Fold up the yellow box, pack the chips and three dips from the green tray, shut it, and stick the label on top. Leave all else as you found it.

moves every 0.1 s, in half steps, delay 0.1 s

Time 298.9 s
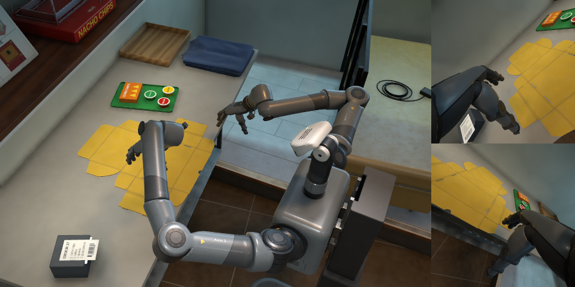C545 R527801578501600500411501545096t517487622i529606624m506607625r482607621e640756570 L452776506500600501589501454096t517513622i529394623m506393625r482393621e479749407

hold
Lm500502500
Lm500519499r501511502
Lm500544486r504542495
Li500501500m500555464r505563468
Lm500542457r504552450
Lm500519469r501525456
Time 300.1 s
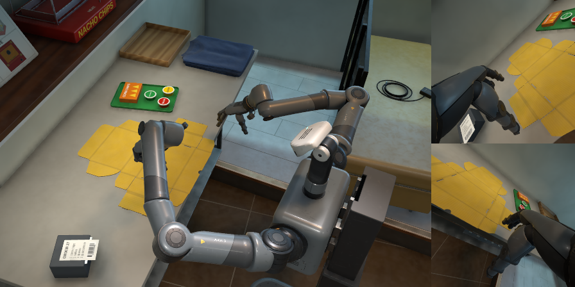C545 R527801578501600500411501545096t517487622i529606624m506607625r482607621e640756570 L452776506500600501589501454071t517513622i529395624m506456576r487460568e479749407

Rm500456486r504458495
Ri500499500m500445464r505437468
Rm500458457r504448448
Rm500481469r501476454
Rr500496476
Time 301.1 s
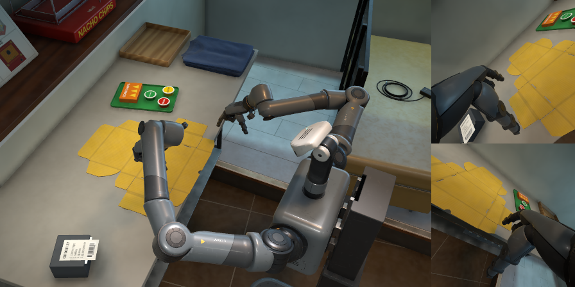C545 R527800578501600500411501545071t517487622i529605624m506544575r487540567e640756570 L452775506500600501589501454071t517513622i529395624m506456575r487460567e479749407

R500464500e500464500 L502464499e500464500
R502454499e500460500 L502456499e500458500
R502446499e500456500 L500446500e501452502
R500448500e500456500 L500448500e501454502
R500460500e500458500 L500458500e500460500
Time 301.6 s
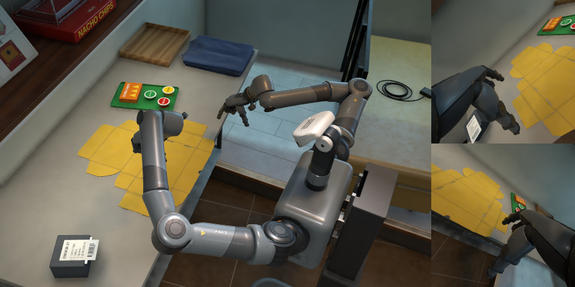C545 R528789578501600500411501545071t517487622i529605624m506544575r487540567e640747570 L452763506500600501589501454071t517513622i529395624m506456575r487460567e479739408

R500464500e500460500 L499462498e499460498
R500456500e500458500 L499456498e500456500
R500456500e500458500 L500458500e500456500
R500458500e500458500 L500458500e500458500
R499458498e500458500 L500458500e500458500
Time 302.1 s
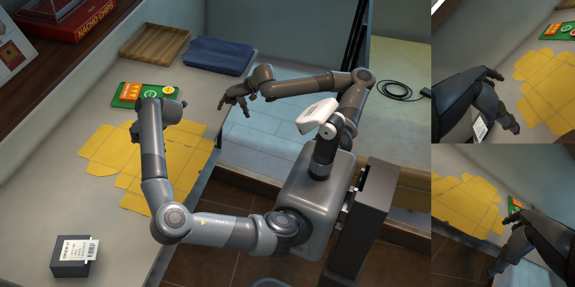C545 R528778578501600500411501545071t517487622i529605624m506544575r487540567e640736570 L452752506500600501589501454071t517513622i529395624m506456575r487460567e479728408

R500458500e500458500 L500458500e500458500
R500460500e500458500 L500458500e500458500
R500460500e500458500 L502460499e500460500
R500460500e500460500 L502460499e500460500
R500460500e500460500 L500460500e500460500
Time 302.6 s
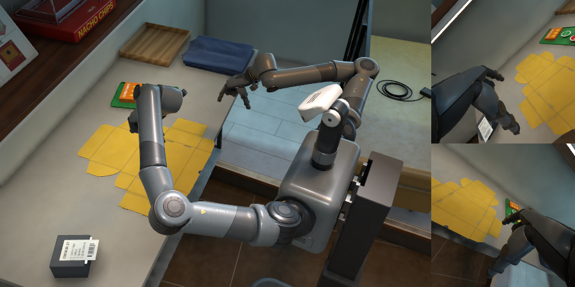C545 R527766578501600500411501545071t517487622i529605624m506544575r487540567e640725570 L452741506500600501589501454071t517513622i529395624m506456575r487460567e479716408

R500460500e500460500 L500460500e500460500
R500460500e500460500 L500462500e500462500
R502466499e500460500 L500466500e499464498
R502476499e502462499 L500474500e499468498
R499488498 L500488500e499482498
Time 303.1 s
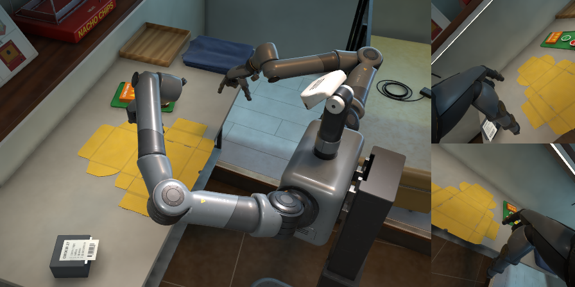C545 R527757578501600500411501545071t517487622i529605624m506544575r487540567e640714570 L452732506500600501589501454071t517513622i529395624m506456575r487460567e479706408

hold
hold
hold
hold
hold
R503498503
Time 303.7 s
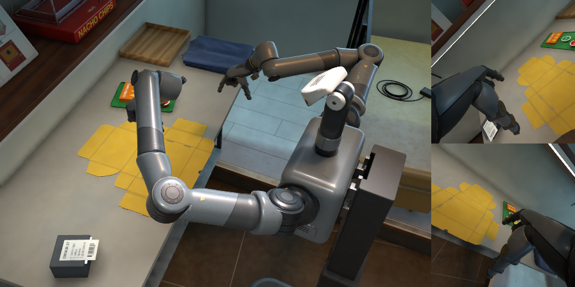C545 R527756578501600500411501545071t517487622i529605624m506544575r487540567e640711569 L452731506500600501589501454071t517513622i529395624m506456575r487460567e479704407

R509500511502500499500
R518502525e514524498
R528506538504500500500e520540495
R537512547504500500500e525554493
R542522549504496498500e527572492
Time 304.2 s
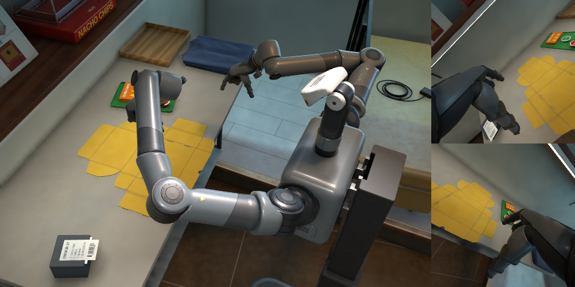C545 R531756583501600502411500545071t517487622i529605624m506544575r487540567e643716569 L452731506500600501589501454071t517513622i529395624m506456575r487460567e479704407

R539534544501492497500e520586491 Le500498500
R529548531499488498500e511600491
R513562514496480500500e495616489
R492568493494472501500e475624489
R468572468492464501500e454622490
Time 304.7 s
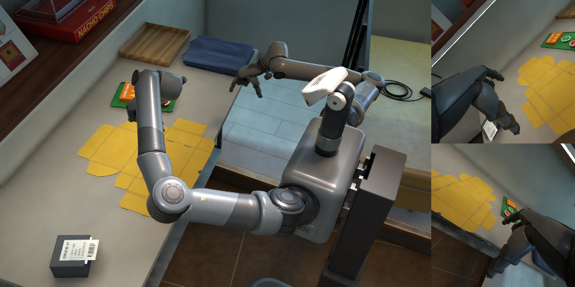C545 R539767592501600502407501536071t517487622i529605624m506544575r487540567e647740566 L452730506500600501589501454071t517513622i529395624m506456575r487460567e479704407

R447570445493458503500e437614491
R429558427495452504500e423604489
R419544414499448507500e413592487
R417530404500448509500e409576484
R422518406500452511500e414560484
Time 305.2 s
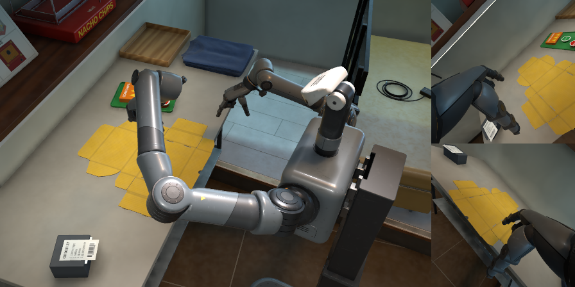C545 R524784577499600496400498496071t517487622i529605624m506544575r487540567e630770563 L452730506500600501589501454071t517513622i529395624m506456575r487460567e479704407

R435506415502458510500e425544484
R452500432503468507500e439530486
R468498453502478505500e460518489
R485498476e480510494
R497498493499498503500e495504498
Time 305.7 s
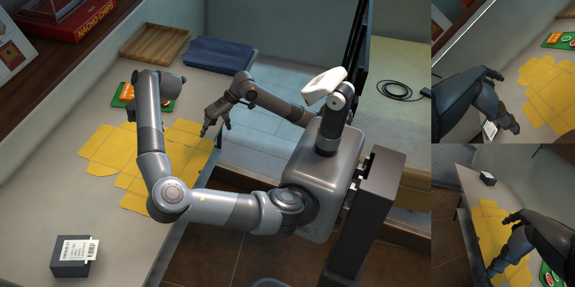C545 R508786556493600497408492462071t517487622i529605624m506544575r487540567e611780560 L452730506500600501589501454071t517513622i529395624m506456575r487460567e479704407

R500500500
hold
hold
B500500498
B500500493
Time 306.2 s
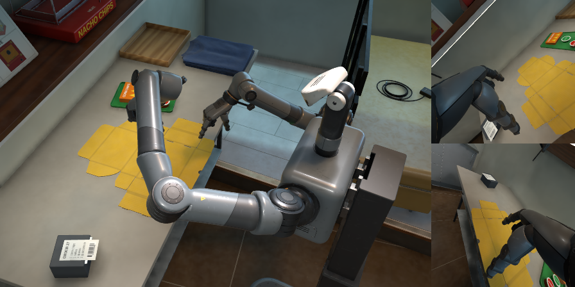C545 R507786556492600497408491461071t517487622i529605624m506544575r487540567e611781559 L452730506500600501589501454071t517513622i529395624m506456575r487460567e479704407

B500500484
B500500474
R503500503 B500500465
B500500458
L503500503 B500500451
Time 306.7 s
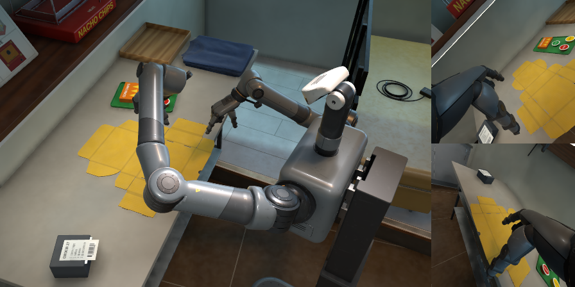C545 R516786562492600497405491469071t517487622i529605624m506544575r487540567e618781558 L457730517500600501585501447071t517513622i529395624m506456575r487460567e476704415

B500500444
B500500438
R503498501 L501498502 B500500432
B500500427
R503500501 B500500422
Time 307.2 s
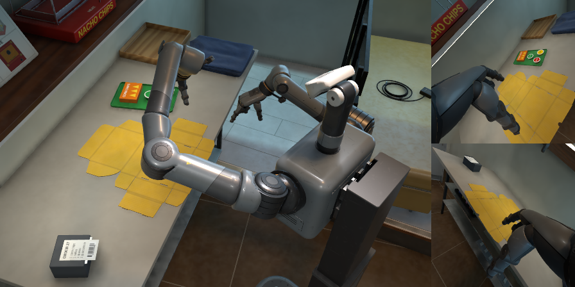C545 R543785577491600499401491491071t517487622i529605624m506544575r487540567e640781550 L475730546500600501571501430071t517513622i529395624m506456575r487460567e471704441

B500500419
B500500417
B500500416
L502500499 B500500415
B500500415
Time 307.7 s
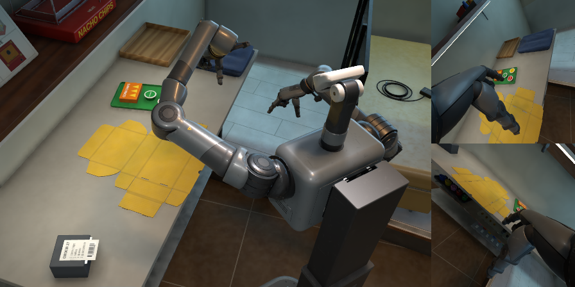C545 R583786586491600502403491521071t517487622i529605624m506544575r487540567e667781532 L509730577500600501547501412071t517513622i529395624m506456575r487460567e474704478

B500500417
B500500420
L499498498 B500500424
B500500428
B500500432
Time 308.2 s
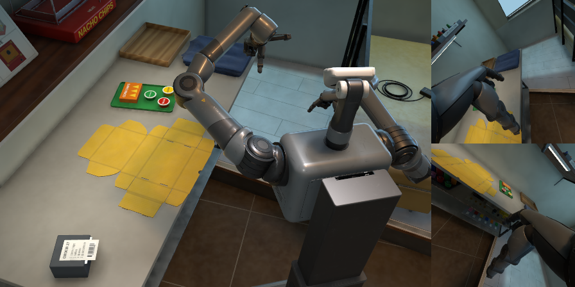C545 R623786583492600504413491549071t517487622i529605624m506544575r487540567e688781507 L550730597500600501519501402071t517513622i529395624m506456575r487460567e487704512

B500500439
B500500445
L497500499 B500500453
R497500499 B500500461
B500500469
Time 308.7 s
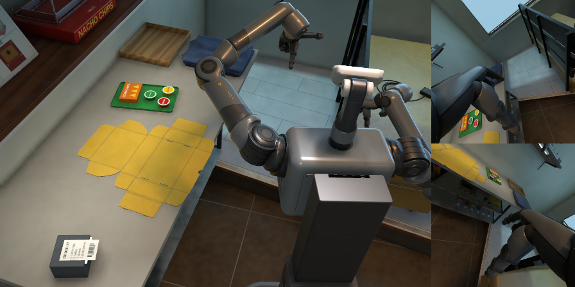C545 R650786574493600506425491566071t517487622i529605624m506544575r487540567e698781484 L581730603500600501498501400071t517513622i529395624m506456575r487460567e503704534

R496498500 B500500477
L496500500 B500500486
R496500502 L496500500 B500500495
hold
hold
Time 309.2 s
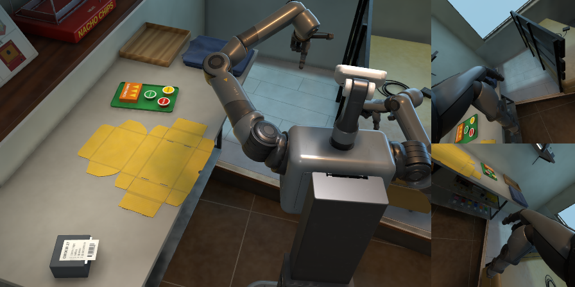C545 R657786571493600506429491570071t517487622i529605624m506544575r487540567e700781477 L590730603500600501492501400071t517513622i529395624m506456575r487460567e509704541

hold
hold
hold
L502500499
L506504495498500495500
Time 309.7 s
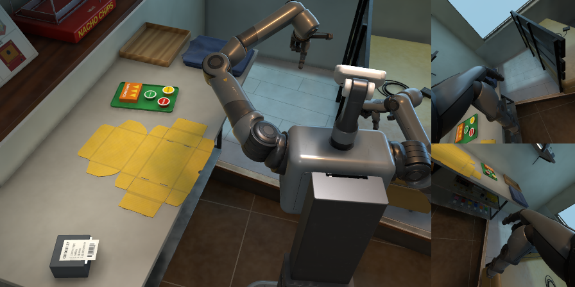C545 R656786571494600506429491570071t517487622i529605624m506544575r487540567e700781477 L589730603501600501492501400071t517513622i529395624m506456575r487460567e509704540

L517510490494500487500
L531516482490502478500
L546520470485502467500e491516500
L560522462478500457500e489524500
L566518452472496449500e487534501
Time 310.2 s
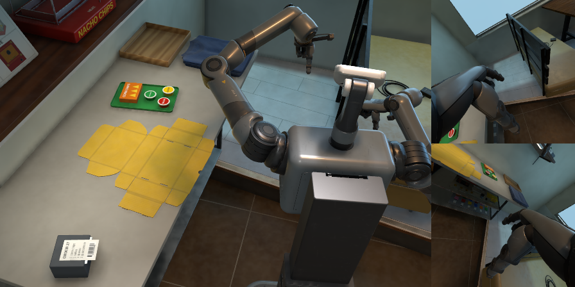C545 R656786571494600506429491570071t517487622i529605624m506544575r487540567e700781477 L598734598520598491490493401071t517513622i529395624m506456575r487460567e507707541

L573512443465494441500e485542500
L575498438456490432500e484546498
L574480436444484424500e480552496
L567462439432480419500e479554492
L556444448422474415500e475558489
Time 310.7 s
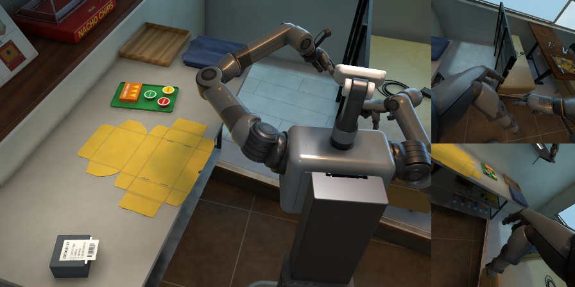C545 R656786571494600506429491570071t517487622i529605624m506544575r487540567e700781477 L620732581572559463486460409071t517513622i529395624m506456575r487460567e504718541

L535428466410468413500e476562485
L514416492397464413500e473566479
L489414520385462411500e479570479
L466420551376462409500e480572474
L443440578367460411500
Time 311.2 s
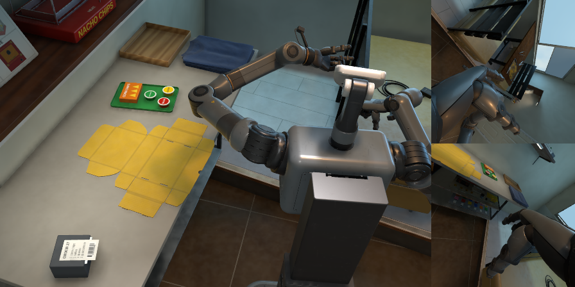C545 R656786571494600506429491570071t517487622i529605624m506544575r487540567e700781477 L625708579590459485456418462071t517513622i529395624m506456575r487460567e498733536

L425474597359462412500
L412516606355462412500
L401560606354462415500
L396598595357462417500e491566460
L393624575364460423500e494568457
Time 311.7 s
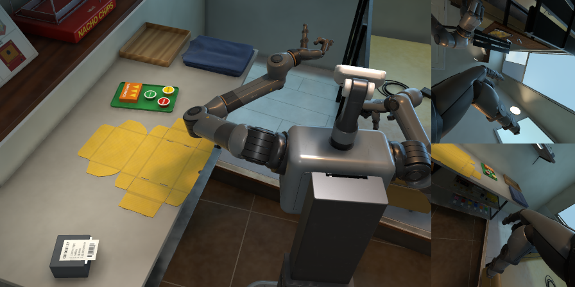C545 R656786571494600506429491570071t517487622i529605624m506544575r487540567e700781477 L601711608532456584406472521071t517513622i529395624m506456575r487460567e493750529

L391638549375458432500e494564452
L392634523389458443500e493556450
L394628499401460455500e495552450
L402620478409466464500e496546451
L413612458416472470500e497542451
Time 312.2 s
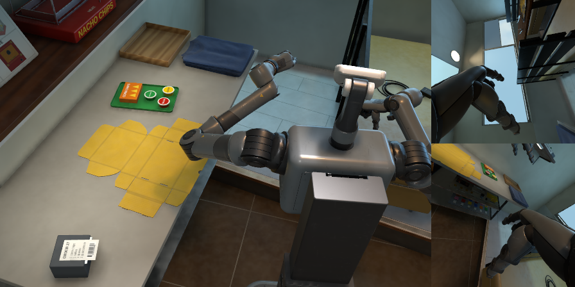C545 R656786571494600506429491570071t517487622i529605624m506544575r487540567e700781477 L575745617499541591405529486071t517513622i529395624m506456575r487460567e491765516

L428600443423478476500e498536452
L442588430428484482500e497530455
L452574423436490485500e496524458
L460560421443494486500e497520460
L468548424449496490500e497516464
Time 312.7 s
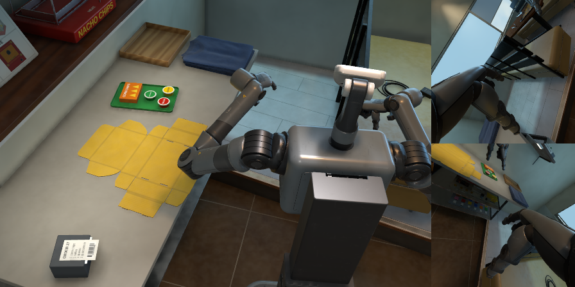C545 R656786571494600506429491570071t517487622i529605624m506544575r487540567e700781477 L556774597501592540418523448071t517513622i529395624m506456575r487460567e490774503

L475536430456498491500e498512470
L480526441466500493500e497510475
L484518455474502496500e498508481
L490510467481502497500
L494506481488500499500
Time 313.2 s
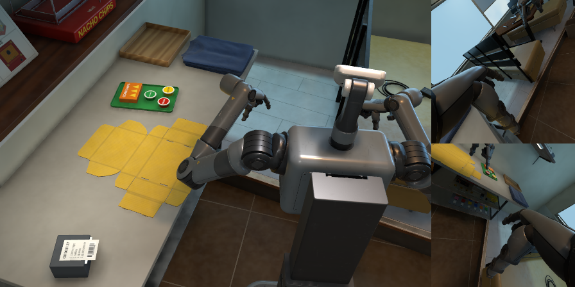C545 R656786571494600506429491570071t517487622i529605624m506544575r487540567e700781477 L550782581506599508419510442071t517513622i529395624m506456575r487460567e490778495

hold
L499500498
hold
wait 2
B506500500
B516500501
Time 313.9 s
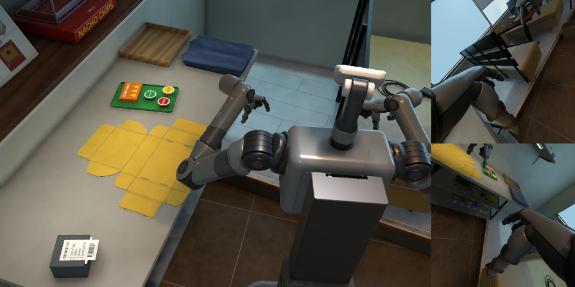C545 R656786571494600506429491570071t517487622i529605624m506544575r487540567e700781477 L550782579507600505419508442071t517513622i529395624m506456575r487460567e489778494

B529500502
B540500504
B550500505
B557500506
B563500506
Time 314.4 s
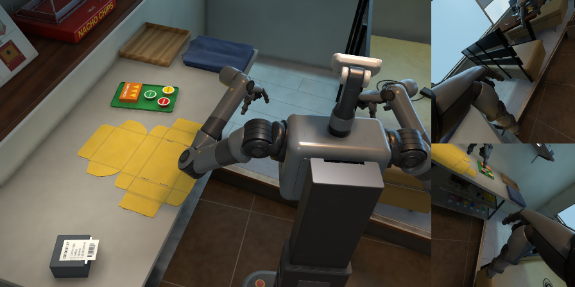C545 R657786588494600507429491569071t517487622i529605624m506544575r487540567e701781494 L550782595507600505420509441071t517513622i529395624m506456575r487460567e490778509

B565501506
B565501506
B562500505
B557500503
B549500504
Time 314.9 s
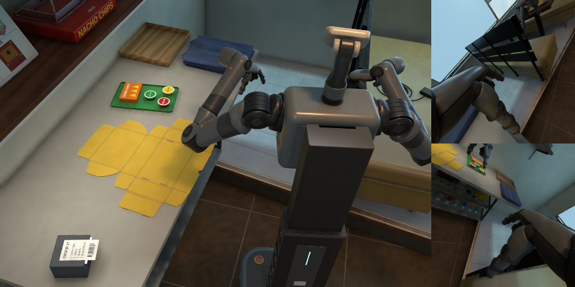C545 R656786624493600506427491568071t517487622i529605624m506544575r487540567e702781531 L549783628507600505421508439071t517513622i529395624m506456575r487460567e491778541

B539500504
B528500502
B516500501
B505500502
B500500507
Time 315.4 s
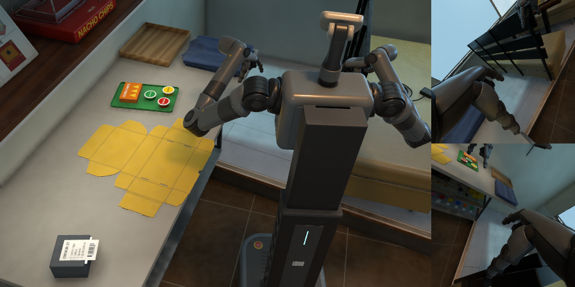C545 R656786644493600506426491567071t517487622i529605624m506544575r487540567e703781551 L549783647507600505421508439071t517513622i529395624m506456575r487460567e492778559

B499500515
B500500524
R495502504 B500500532
L497502503 B500500540
L497500499 B500500548
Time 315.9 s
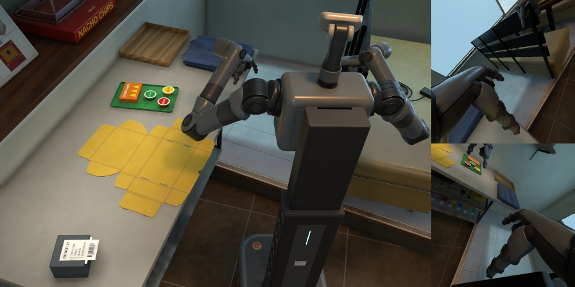C545 R648786646493600506422491562071t517487622i529605624m506544575r487540567e701781557 L542782643506600506425508434071t517513622i529395624m506456575r487460567e490778552

B500500554
R499498498 B500500560
B500500565
L498502501 B500500571
B500500575
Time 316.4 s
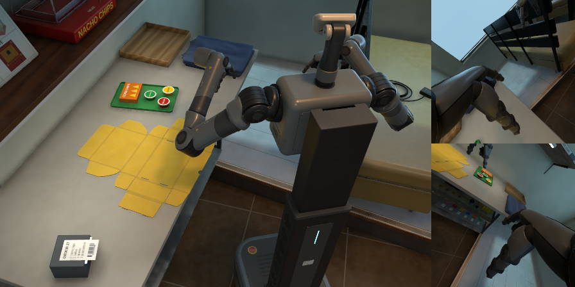C545 R621786654492600504411491545071t517487622i529605624m506544575r487540567e691781578 L517782629505600507441508420071t517513622i529395624m506456575r487460567e486778529

B500500580
R499498498 B500500582
B500500584
B500500585
R500500500 B500500585
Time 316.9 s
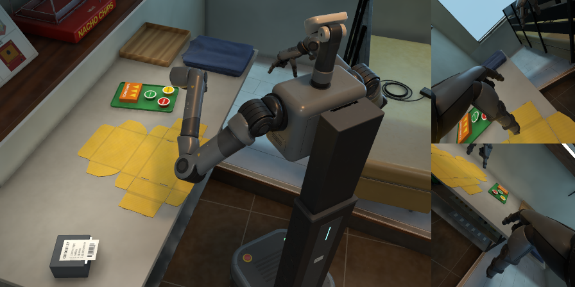C545 R581786655491600502402491517071t517487622i529605624m506544575r487540567e670781603 L489783601503600508466509406071t517513622i529395624m506456575r487460567e488778496

B500500584
L501498497 B500500583
B500500581
B500500578
B500500573
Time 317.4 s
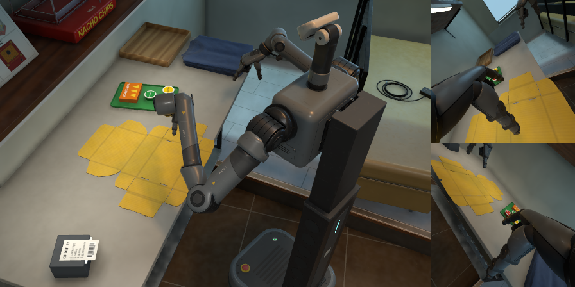C545 R545786645491600499401491490071t517487622i529605624m506544575r487540567e642781621 L472783568501600509494509401071t517513622i529395624m506456575r487460567e501778464

B500500568
L501500502 B500500563
B500500557
R503500501 B500500550
B500500543
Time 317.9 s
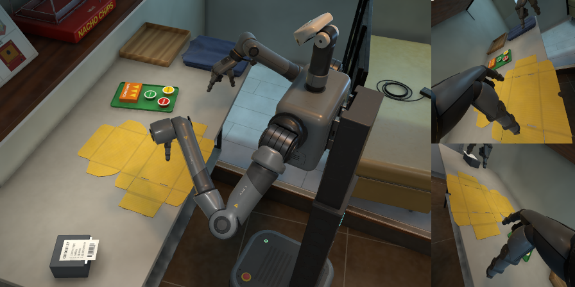C545 R513786626492600497408491463071t517487622i529605624m506544575r487540567e616781629 L464783531498600508521509403071t517513622i529395624m506456575r487460567e518778442

B500500536
L501500502 B500500527
B500500519
R501500502 B500500511
R503500503 L500498504
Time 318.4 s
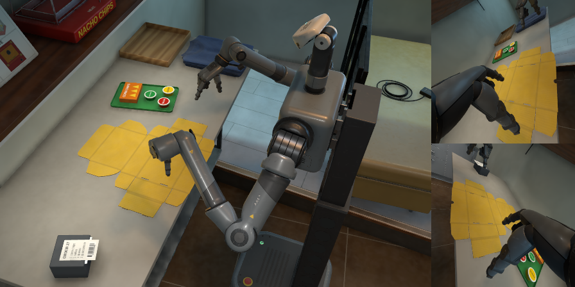C545 R501786615492600496413491452071t517487622i529605624m506544575r487540567e603781630 L464783515497600508533509406071t517513622i529395624m506456575r487460567e528778433

hold
L501500502
hold
hold
R461522496503492501500t500502500i499496501 L465524509499508503500t500498500i500504501
